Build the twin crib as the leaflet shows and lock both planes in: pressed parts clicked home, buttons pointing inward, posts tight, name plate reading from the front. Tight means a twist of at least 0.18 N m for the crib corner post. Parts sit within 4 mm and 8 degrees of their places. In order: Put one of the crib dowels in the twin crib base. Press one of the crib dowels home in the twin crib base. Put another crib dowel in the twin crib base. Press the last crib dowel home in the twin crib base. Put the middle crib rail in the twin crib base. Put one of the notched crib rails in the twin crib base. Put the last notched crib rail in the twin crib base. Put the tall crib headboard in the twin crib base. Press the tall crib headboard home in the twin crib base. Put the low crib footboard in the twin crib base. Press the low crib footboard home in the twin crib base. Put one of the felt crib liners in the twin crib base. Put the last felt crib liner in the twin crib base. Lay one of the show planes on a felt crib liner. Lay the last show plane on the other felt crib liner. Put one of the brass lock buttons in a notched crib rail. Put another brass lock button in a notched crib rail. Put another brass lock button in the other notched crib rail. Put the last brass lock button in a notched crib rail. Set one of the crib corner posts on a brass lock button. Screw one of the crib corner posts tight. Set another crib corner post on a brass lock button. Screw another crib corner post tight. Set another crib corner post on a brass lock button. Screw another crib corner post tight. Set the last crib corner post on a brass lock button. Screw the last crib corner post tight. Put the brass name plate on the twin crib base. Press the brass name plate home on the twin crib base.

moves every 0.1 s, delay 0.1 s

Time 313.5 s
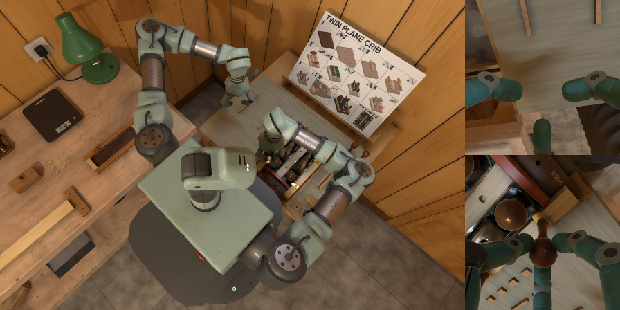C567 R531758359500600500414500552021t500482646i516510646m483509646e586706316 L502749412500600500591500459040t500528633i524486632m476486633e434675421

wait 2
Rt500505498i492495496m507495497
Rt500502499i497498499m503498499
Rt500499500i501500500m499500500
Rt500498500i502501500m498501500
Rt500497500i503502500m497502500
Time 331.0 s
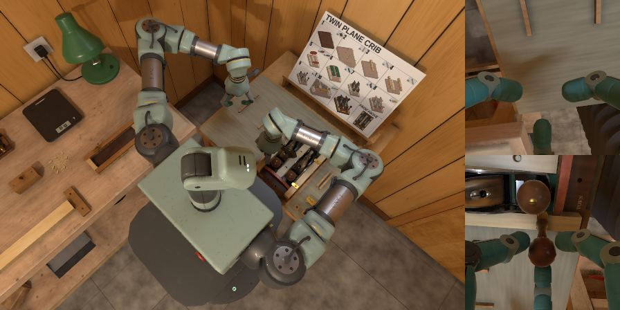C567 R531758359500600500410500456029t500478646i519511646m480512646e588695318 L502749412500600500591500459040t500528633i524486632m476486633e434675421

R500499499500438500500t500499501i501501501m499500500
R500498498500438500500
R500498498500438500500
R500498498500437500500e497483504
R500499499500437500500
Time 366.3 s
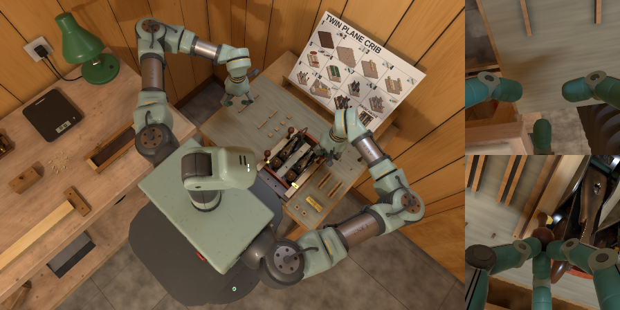C567 R583752357500600500426500567004t500489646i506509645m493503644e608692290 L502749412500600500591500459040t500528633i524486632m476486633e434675421

R500499499500438500500i503499501m496503502
R500499499501438500500i505499501m497502501
R500499499501438500500i505499502m498502501
R500499498500439500500i505499502
R500499498500439500500
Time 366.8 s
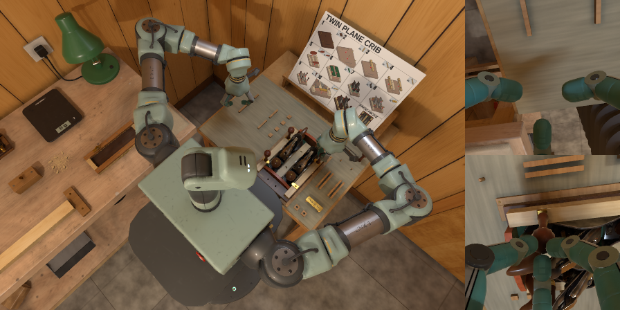C567 R584753357500600500403500475010t500486647i510507646m488507646e608685290 L502749412500600500591500459040t500528633i524486632m476486633e434675421

R500498499500438500500i501500500
R500498499500438500500
R500498499500438500500
R500499498500438500500
R500499498500438500500
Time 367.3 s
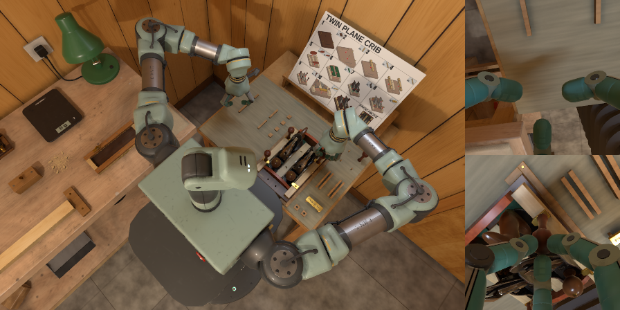C567 R584752356500600500467500406012t500486647i512507647m488507647e608678292 L502749412500600500591500459040t500528633i524486632m476486633e434675421

R499499499500438500500
R499498499500439500500
R500498499500439500500
R500498498500438501500
R500499499500438501500
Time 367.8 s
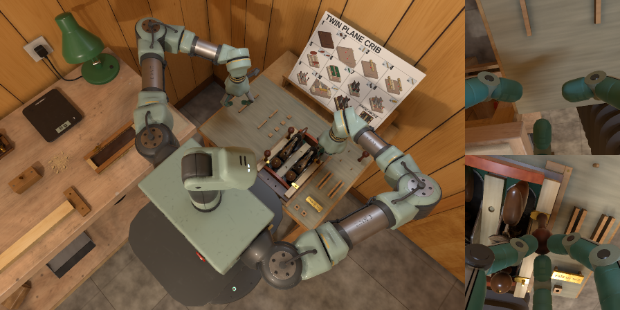C567 R584752357501600500552500414012t500486647i512507647m488507647e607673293 L502749412500600500591500459040t500528633i524486632m476486633e434675421

R500499498500438500500
R500499499501438500500
R500499498501438500500
R500499499500438500500
R499499498500438500500
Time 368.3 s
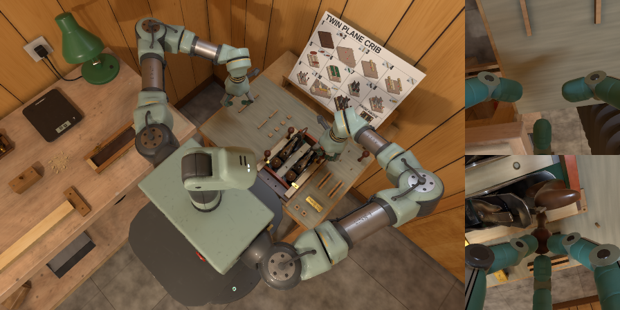C567 R584752357500600501600500506012t500486647i512507647m488507647e606668294 L502749412500600500591500459040t500528633i524486632m476486633e434675421

R499498499500438500500
R499498498500439500500
R500499499500439500500
R500500498500442500500
R500503499500460500500
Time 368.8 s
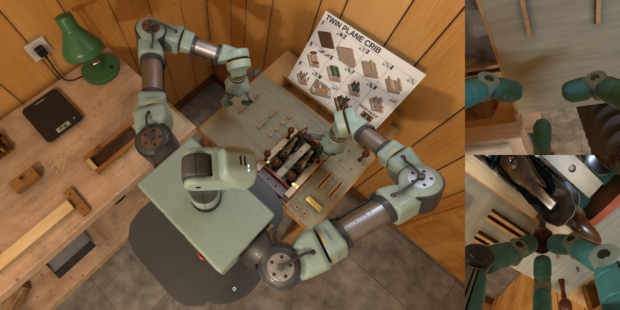C567 R583752356500600500551500586012t500486647i512507647m488507647e605665295 L502749412500600500591500459040t500528633i524486632m476486633e434675421

R500507498500484500500
R500506498500517500500
R500504498500542500500
R500504499500558500500m500499500
R500504499500562500500
